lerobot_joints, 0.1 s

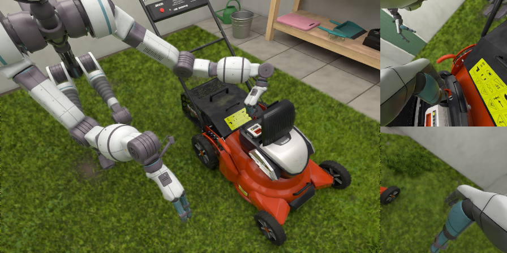R joints 67 -14 -20 86 -17 -81 20, 855 99 551, 0 0 -100, 100 0 0, 119, tips 21 -14 152, 30 130 154, 6 130 155. L joints 57 39 33 53 58 -100 -126, 610 746 420, 25 6 -97, -20 98 1, 0, tips 21 -48 153, 25 -69 154, 9 -56 79. Torso joints 203. Camera 1232 -1 1334, -61 32 -72, 54 83 -9
{"right_j1.pos": 67.2, "right_j2.pos": -14.3, "right_j3.pos": -19.6, "right_j4.pos": 85.7, "right_j5.pos": -16.7, "right_j6.pos": -81.0, "right_j7.pos": 20.3, "right_grip.pos": 100, "right_thumb_x.pos": 21.3, "right_thumb_y.pos": -13.6, "right_thumb_z.pos": 151.9, "right_index_x.pos": 29.9, "right_index_y.pos": 129.6, "right_index_z.pos": 153.6, "right_middle_x.pos": 5.7, "right_middle_y.pos": 130.3, "right_middle_z.pos": 154.5, "left_j1.pos": 57.1, "left_j2.pos": 38.7, "left_j3.pos": 33.1, "left_j4.pos": 53.3, "left_j5.pos": 58.0, "left_j6.pos": -100.2, "left_j7.pos": -125.7, "left_grip.pos": 0, "left_thumb_x.pos": 20.8, "left_thumb_y.pos": -48.4, "left_thumb_z.pos": 152.7, "left_index_x.pos": 24.6, "left_index_y.pos": -68.6, "left_index_z.pos": 154.4, "left_middle_x.pos": 8.5, "left_middle_y.pos": -55.6, "left_middle_z.pos": 79.4, "t1.pos": 202.7}

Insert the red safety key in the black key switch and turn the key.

{"right_j1.pos": 67.2, "right_j2.pos": -14.3, "right_j3.pos": -19.6, "right_j4.pos": 85.6, "right_j5.pos": -16.8, "right_j6.pos": -80.9, "right_j7.pos": 20.3, "right_grip.pos": 100, "right_thumb_x.pos": 21.2, "right_thumb_y.pos": -13.5, "right_thumb_z.pos": 151.9, "right_index_x.pos": 30.0, "right_index_y.pos": 129.5, "right_index_z.pos": 153.6, "right_middle_x.pos": 5.7, "right_middle_y.pos": 130.2, "right_middle_z.pos": 154.5, "left_j1.pos": 57.9, "left_j2.pos": 38.5, "left_j3.pos": 34.9, "left_j4.pos": 50.0, "left_j5.pos": 60.4, "left_j6.pos": -99.3, "left_j7.pos": -129.7, "left_grip.pos": 0, "left_thumb_x.pos": 22.4, "left_thumb_y.pos": -59.7, "left_thumb_z.pos": 149.5, "left_index_x.pos": 26.4, "left_index_y.pos": -57.7, "left_index_z.pos": 150.6, "left_middle_x.pos": 8.5, "left_middle_y.pos": -55.6, "left_middle_z.pos": 79.3, "t1.pos": 202.7}
